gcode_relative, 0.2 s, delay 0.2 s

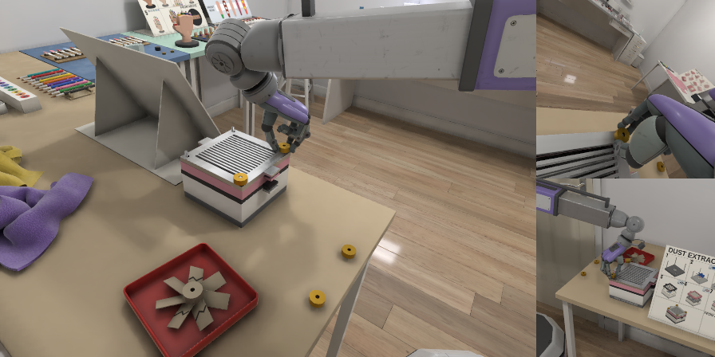R 657 -14 878, 1 0 -100, -66 -75 0, 16, tips 16 31 122, 24 62 123, 5 62 122, -8 29 64, -17 31 57. Base. Camera 391 517 1216, 40 -71 -58, -85 -52 5

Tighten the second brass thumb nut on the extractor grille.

G91 G1 X-0.5 Y0.1 Z-0.7 A0.0 B0.0 C0.0 S2.1
M100 (thumb) -1.9 -7.6 3.8
M100 (index) 0.5 3.1 0.3
M100 (middle) 0.9 3.2 1.9
